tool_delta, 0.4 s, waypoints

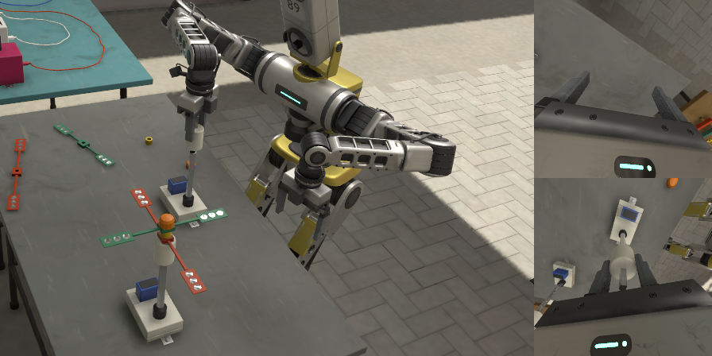R -45 906 1384, 0 100 0, 47 0 88, 40. L 226 995 1193, 0 100 0, 73 0 -68, 110. Base. Camera 1177, 9 59 80, 99 -15 0

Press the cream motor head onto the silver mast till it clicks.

R501500509500500500460 L500500500 B500500500
